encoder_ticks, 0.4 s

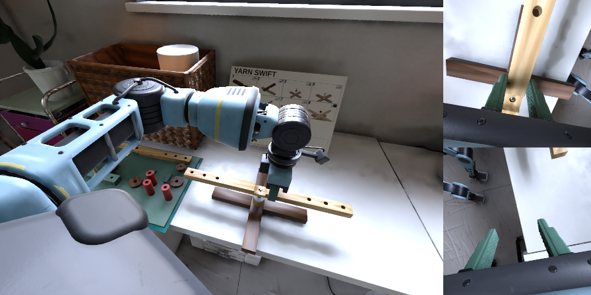R joints 111 44 -67 90 102 -97 -65, 540 -210 180, -14 33 -93, 92 39 0, 62. L joints 118 33 -92 99 87 -87 -1, 521 137 90, 0 -1 -100, -92 -38 0, 30. Torso joints 338. Base. Head 39 41. Camera 202 53 511, 58 48 -66, 64 -77 0
3313,2546,1283,3074,3204,943,1305,62,3395,2424,1006,3178,3036,1063,2036,30,338,0,0,2048,2497,2519

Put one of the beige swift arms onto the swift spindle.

3313,2546,1283,3075,3204,944,1305,62,3389,2422,1003,3177,3032,1067,2037,0,338,0,0,2048,2496,2519
